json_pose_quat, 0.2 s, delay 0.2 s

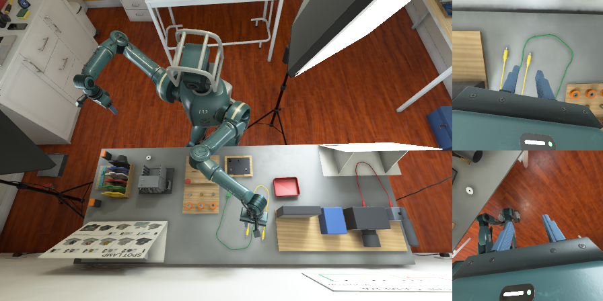R 340 -396 237, 0 0 -100, 0 -100 0, 60. L 447 527 132, 31 12 -94, 33 -94 -1, 35. Base. Camera 524 491 1143, -30 -24 -92, -53 85 -4
{"right": {"position": [0.340, -0.396, 0.237], "rotation": [0.001, 1.000, 0.000, -0.001], "gripper": 0.060}, "left": {"position": [0.447, 0.527, 0.132], "rotation": [0.035, -0.972, -0.164, -0.164], "gripper": 0.035}, "base": [0.000, 0.000, 0.000]}

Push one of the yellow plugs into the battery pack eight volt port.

{"left": {"position": [0.474, 0.535, 0.076], "rotation": [0.042, -0.970, -0.172, -0.168]}}
